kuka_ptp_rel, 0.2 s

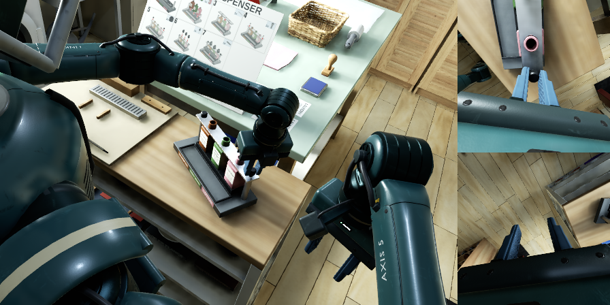R joints 102 76 -80 118 -77 108 -135, 359 -340 1075, 0 0 -100, 1 100 0, 46. L joints 85 -8 -87 58 76 -96 -52, 512 -69 933, 8 14 -99, 89 -46 1, 17. Torso joints 390. Base. Camera 5 -396 1536, 57 46 -69, 73 -66 16

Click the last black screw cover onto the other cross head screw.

L: PTP_REL {A1 -0.54, A2 -0.11, A3 -0.25, A4 -0.18, A5 -0.36, A6 0.44, A7 0.00}
L: GRIP(0.0)
